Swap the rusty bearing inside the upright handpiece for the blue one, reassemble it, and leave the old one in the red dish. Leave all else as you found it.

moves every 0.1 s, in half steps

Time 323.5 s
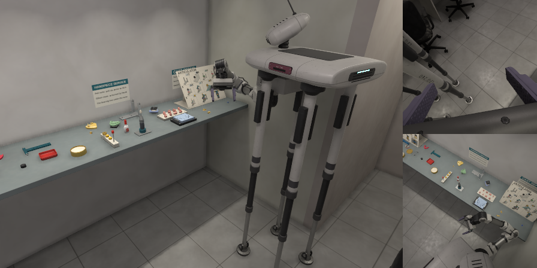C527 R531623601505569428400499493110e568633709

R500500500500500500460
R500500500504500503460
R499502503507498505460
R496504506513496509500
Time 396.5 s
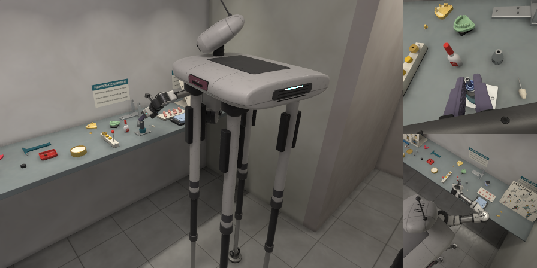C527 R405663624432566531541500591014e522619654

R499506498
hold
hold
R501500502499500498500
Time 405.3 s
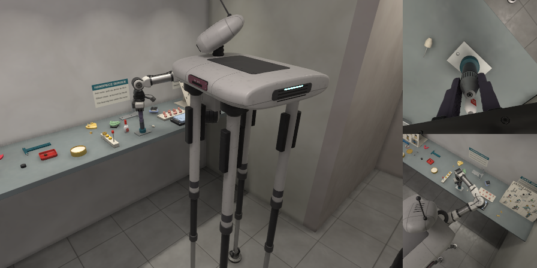C527 R407664623499600500506500400026e494600650

R502506499499614498500e496508502
R502506499498614496500
R502506499499614498500e496508502
R502506499499614498500e499508503
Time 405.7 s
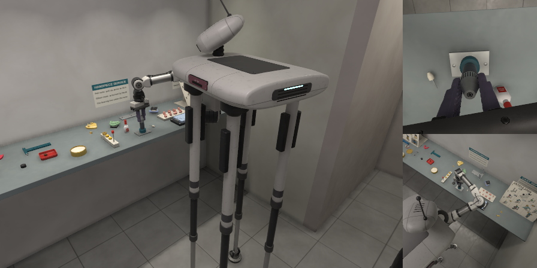C527 R407664623499600500431500427026e494600650

R502506499499616498500
R502506499499616498500e497500499
R502506499499614498500e498506501
R502506499499614498500
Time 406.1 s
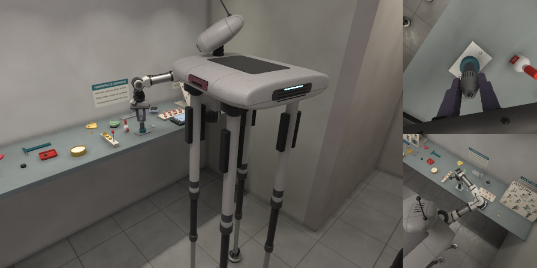C527 R407664623499600500400499501026e494600650

R502506499499614498500
R502506499499606498500e497474490
R502506499499570498500
hold
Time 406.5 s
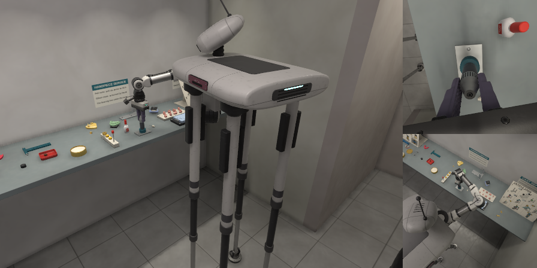C527 R407664623499600500424499565026e494596649

hold
hold
R500500500500500500500
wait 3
R500500500500500500510
hold
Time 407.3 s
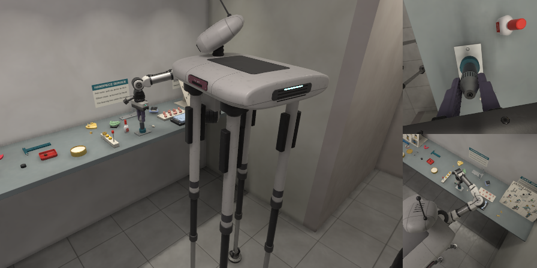C527 R407664623499600500425499566026e494596649

hold
hold
hold
hold
R500502500499484498500
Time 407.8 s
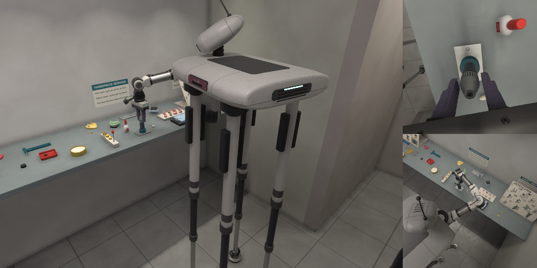C527 R407664623499600500425499566036e494596649

R500504500499442498500
R500504500499404498500e498528510
R500502500498388501500
R499500498498386501500e500528509
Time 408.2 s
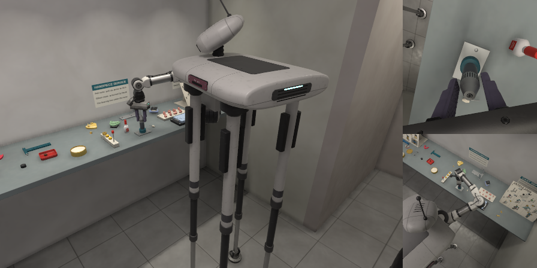C527 R407665623500600500401500514036e494601650

R500500500498386501500
R500500500500386500500e496524506
R500500500501386502500
R499500498501386502500e498524505
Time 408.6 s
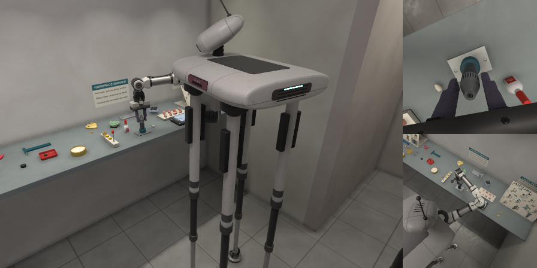C527 R407665623500600500423500437036e493607652

R500500500500386500500
R500500500500386500500e497520504
R500500500498386501500
R500500500500386500500e497520504
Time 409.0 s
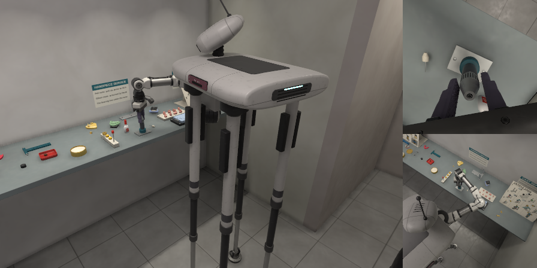C527 R407665623500600500494500400036e493612653

R498498501500386500500
R500500500500384500500e496516502
R500500500500386500500
R500500500500386500500e498512501
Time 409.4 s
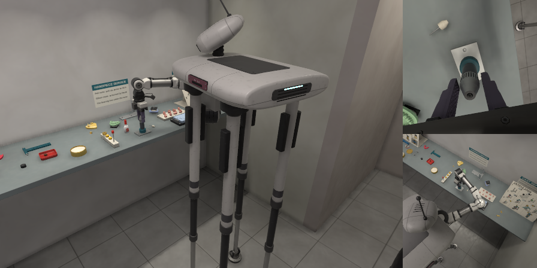C527 R407665623500600500562500422036e492616653

R500500500498386501500
R500500500498386501500e498512501
R500498500500386500500
R500500500501386502500
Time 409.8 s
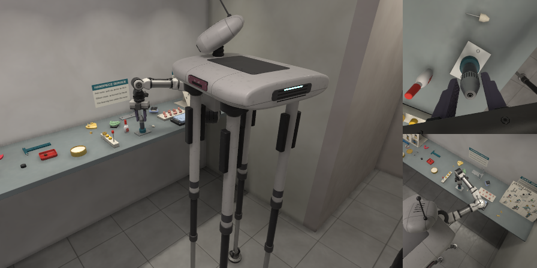C527 R407665623500600500600500503036e492619654

R498500501501386502500e498514501
R498500501500386500500
R500500500500386500500e496510500
R500500500498386501500
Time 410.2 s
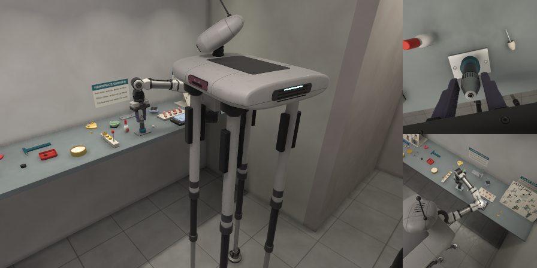C527 R407665623500600500565500576036e491622654

R500498500500386500500e500506500
R500500500500402500500
R500500500500444500500
hold
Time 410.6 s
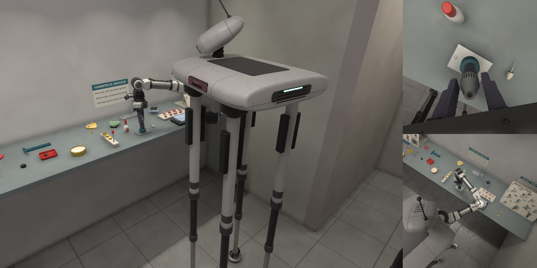C527 R407665623500600500506500600036e491624654

hold
R500500500500500500464
hold
R500500500
hold
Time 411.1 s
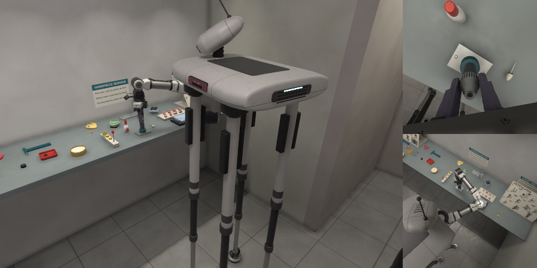C527 R407665623500600500505500600027e491624654

hold
hold
R500500500500504500500
R500502500500538500500e508462498
R500502500500582500500e510452497
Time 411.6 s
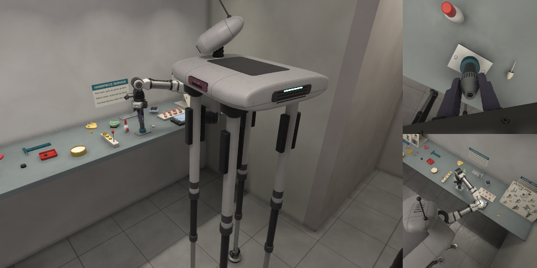C527 R407665623500600500515500599027e491621654

R500502500500606500500
R500502500500612500500e504480498
R500502500500614500500
R500502500500614500500e503478496
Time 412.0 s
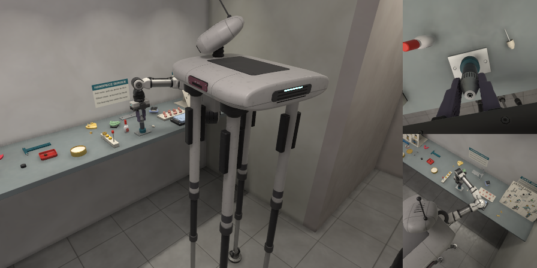C527 R407664623500600500581500558027e492616653

R499502498501614497500
R499502498501614497500e500476496
R499502498500614500500
R499502498500614500500e500478496
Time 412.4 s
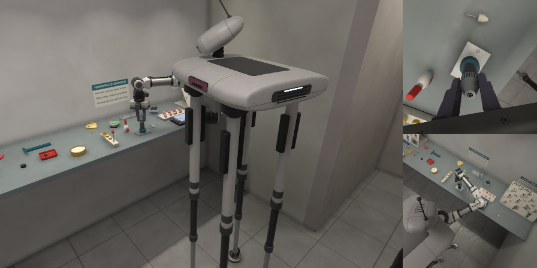C527 R407664623500600500598500480027e493611653

R499502498499612498500
R499502498499612498500
R499502498501614497500
R499502498501614497500
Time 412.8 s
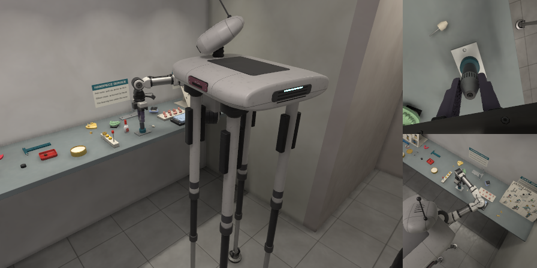C527 R407665623500600500552500415027e494608652

R497502499499614498500e499478494
R497502499500614500500
R497502499500614500500e500472491
R497502499499614498500
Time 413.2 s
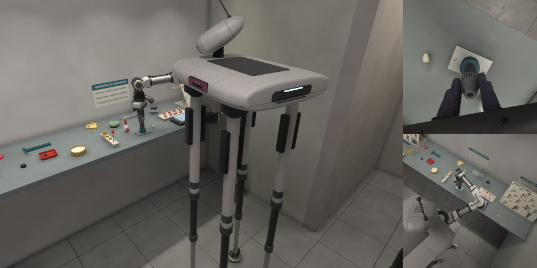C527 R407664623500600500472500404027e494603650

R497502499500614500500
R498502501502614499500
R498502501502612499500e497510504
R498502501502612499500
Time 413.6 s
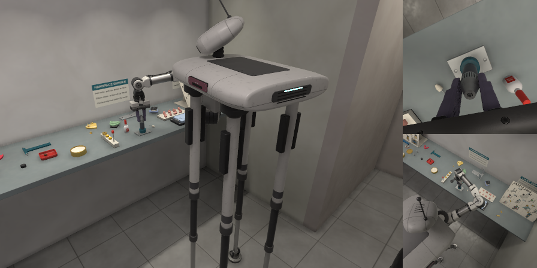C527 R407665623500600500411500455027e494601650

R498502501502614499500e498504501
R498502501502614499500e498504501
R500502500501614497500
R500502500501610497500
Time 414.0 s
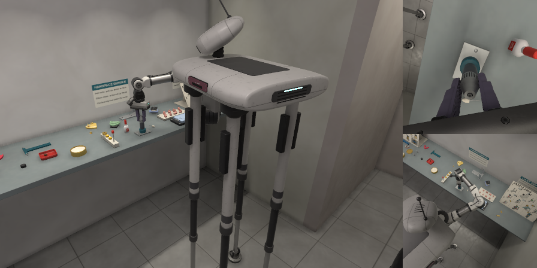C527 R407665623500600500406500535027e494601650

R500502500501576497500
R500502500499534498500
hold
hold
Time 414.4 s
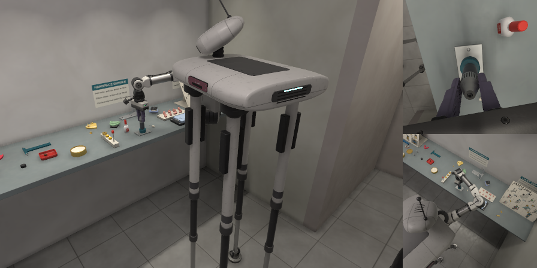C527 R407665623500600500424500565027e494599649

R500502500499500498510
hold
hold
hold
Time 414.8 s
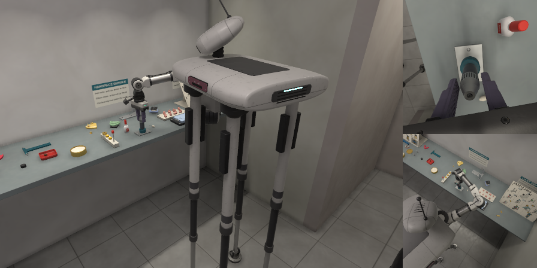C527 R407665623500600500424500565037e494599649

R500500500500496500500
R500500500500462500500e501504502
R500500500500418500500
R500500500500392500500e500526509
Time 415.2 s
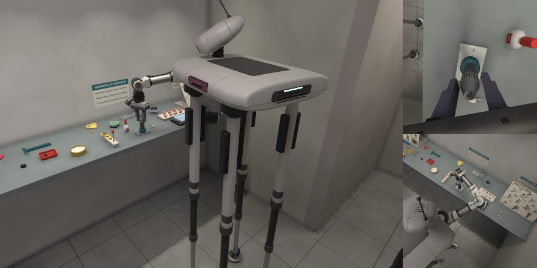C527 R407665623500600500405500531037e493601650

R500500500498388501500
R500500500498386501500e500530509
R500500500498386501500
R500500500501386502500e498522505
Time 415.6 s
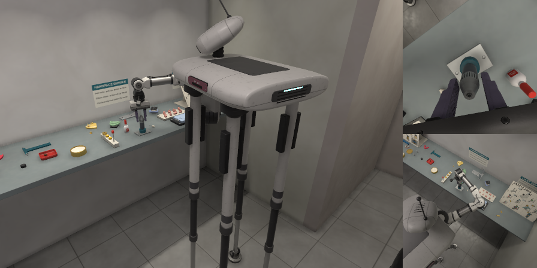C527 R407665623500600500412500452037e493608652

R500500500500386500500
R500500500500386500500e497520504
R498500501500386500500
R500500500498386501500e497522504
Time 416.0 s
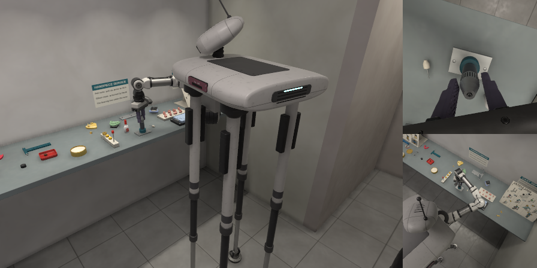C527 R407665623500600500477500403037e493612653

R500500500498386501500
R500500500500386500500e499516503
R500500500500386500500
R500498500500386500500e496516502
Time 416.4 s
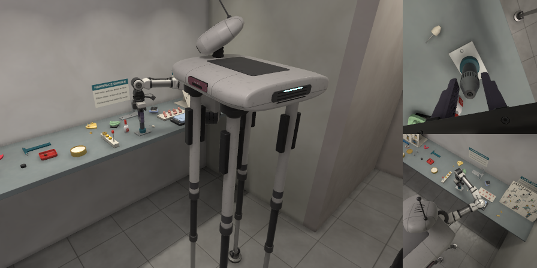C527 R407665623500600500556500417037e492617653

R500500500498386501500
R500500500501386502500e498512501
R500500500501388502500
R500500500500386500500e498510501
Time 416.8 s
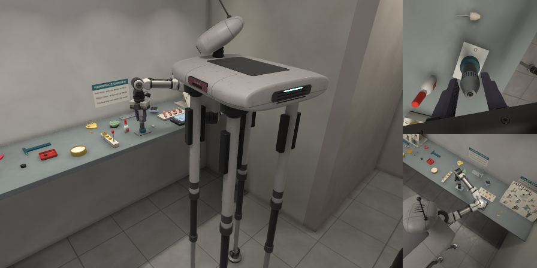C527 R407665623500600500599500484037e492620654

R500502500500386500500
R498500501500386500500
R500500500498386501500e498512501
R500500500498386501500e506476499
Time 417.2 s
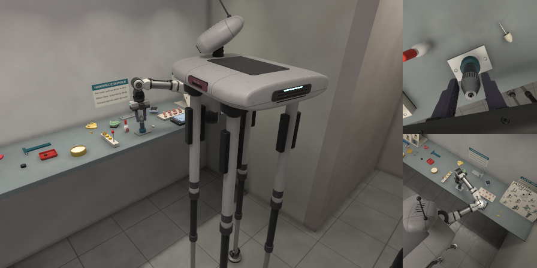C527 R407665623500600500584500554037e491623654

R500500500500386500500e506474499
R500500500500386500500
R500500500500390500500e498512501
R500500500500424500500
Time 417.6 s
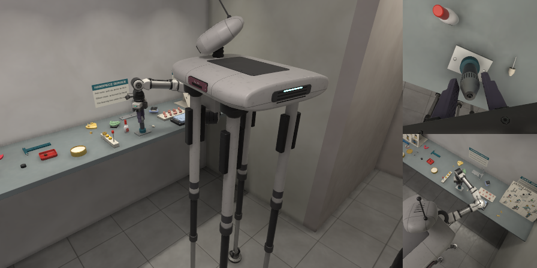C527 R407665623500600500511500599037e491622654

R500500500500466500500
R500500500
hold
R500500500498502501463
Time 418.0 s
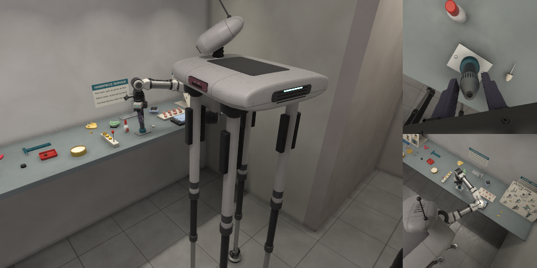C527 R407665623501600500503500600037e491622654

hold
hold
hold
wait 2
R500500500500502500500
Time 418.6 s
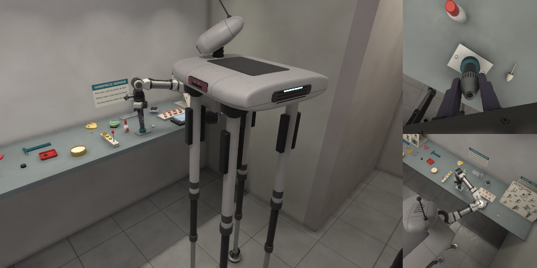C527 R407665623500600499504501600027e491622654

R500500500502536499500
R500500500502582499500e502486499
R500500500502608499500
R500500500502612499500e504478498
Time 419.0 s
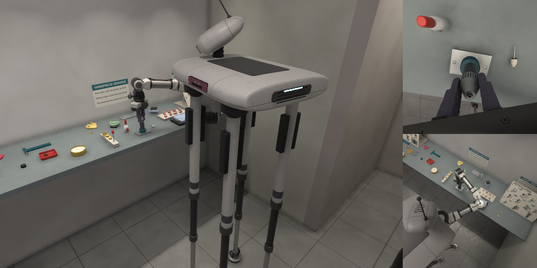C527 R407665623500600500550500587027e492621654

R500500500502614499500
R500500500502614499500e502484499
R499500498502614499500e501478497
R499500498501614497500
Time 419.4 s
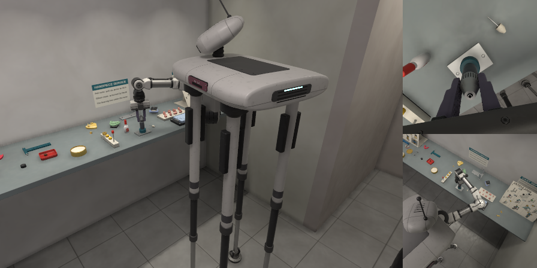C527 R407665623499600500598501522027e493617653

R499500498499614498500e501482497
R499500498499614498500
R499500498499614498500e500476496
R499500498499614498500
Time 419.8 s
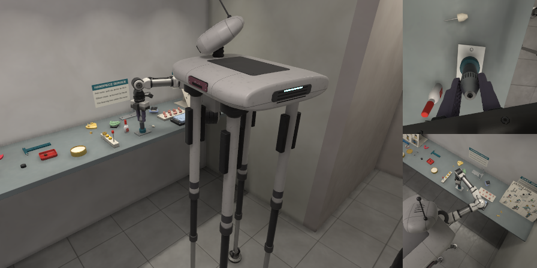C527 R407665623499600500582500443027e493613653

R499500498499614498500e499472494
R497500499499614498500
R497500499499614498500
R497500499499614498500e499474494
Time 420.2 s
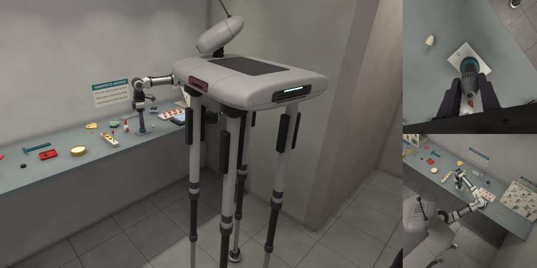C527 R407665623500600500514500401027e494608652

R497500499499614498500
R497502499500614500500e500468491
R497502499502614499500
R498502501502614499500
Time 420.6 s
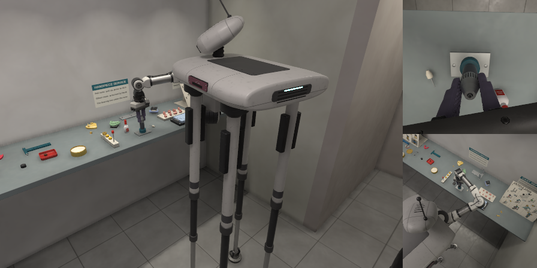C527 R407665623500600500437500423027e494602650

R498502501500614500500e500502500
R498502501500614500500
R498500501502614499500e498506501
R498502501501614497500
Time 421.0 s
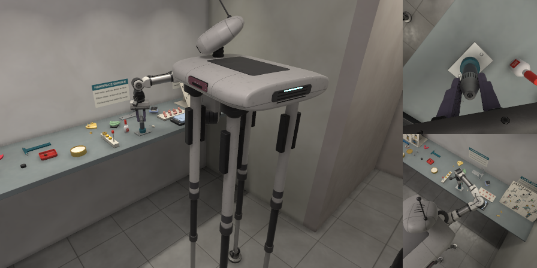C527 R407665623500600500400500494027e494601650

R500502500501616497500
R500502500501612497500
R500502500501576497500
R500502500499534498500
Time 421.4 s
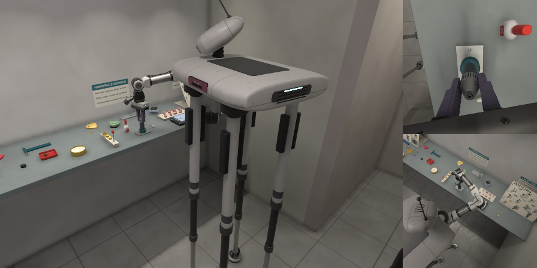C527 R407665623500600500422500562027e494599649

hold
R500502500500500500500
hold
R500502500499498498510
